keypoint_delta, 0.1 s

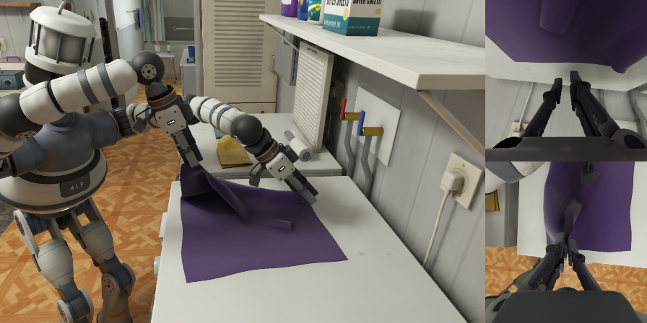R -110 357 737, 34 93 12, 20 5 -98, 5. L 177 450 731, 69 73 -4, -8 12 99, 14. Camera 1375, 1 44 90, 100 -3 0

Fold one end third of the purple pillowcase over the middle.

R488525473519493496517492505 L481496494492512533480512452
